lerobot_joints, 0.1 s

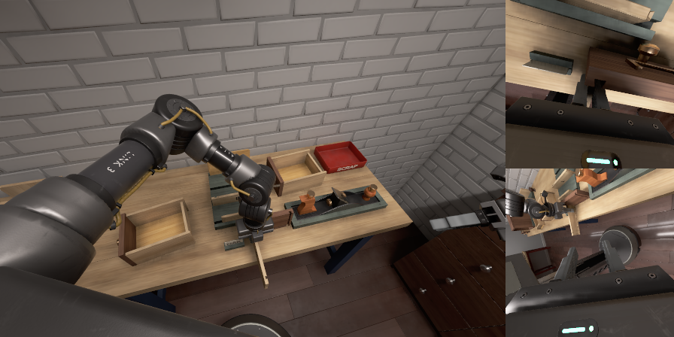R joints 85 78 -83 113 -63 35 111, 420 -348 1157, 0 71 -71, 39 -65 -65, 45. L joints 85 4 -125 103 -57 -13 33, 410 73 899, 0 1 -100, 44 -90 -1, 9. Torso joints 883. Base. Camera 127 16 1577, 66 14 -74, 21 -98 0
{"right_j1.pos": 84.9, "right_j2.pos": 77.7, "right_j3.pos": -82.6, "right_j4.pos": 112.6, "right_j5.pos": -63.2, "right_j6.pos": 35.3, "right_j7.pos": 111.3, "right_grip.pos": 41, "left_j1.pos": 84.7, "left_j2.pos": 4.0, "left_j3.pos": -124.9, "left_j4.pos": 102.9, "left_j5.pos": -56.8, "left_j6.pos": -12.6, "left_j7.pos": 33.1, "left_grip.pos": 9, "t1.pos": 882.6, "forward.pos": 0.0, "left.pos": 0.0, "turn_left.pos": 0.0}

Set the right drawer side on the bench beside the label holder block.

{"right_j1.pos": 84.9, "right_j2.pos": 77.7, "right_j3.pos": -82.6, "right_j4.pos": 112.6, "right_j5.pos": -63.1, "right_j6.pos": 35.4, "right_j7.pos": 111.2, "right_grip.pos": 41, "left_j1.pos": 84.3, "left_j2.pos": 4.0, "left_j3.pos": -125.1, "left_j4.pos": 102.6, "left_j5.pos": -56.6, "left_j6.pos": -13.0, "left_j7.pos": 32.8, "left_grip.pos": 0, "t1.pos": 882.8, "forward.pos": 0.0, "left.pos": 0.0, "turn_left.pos": 0.0}
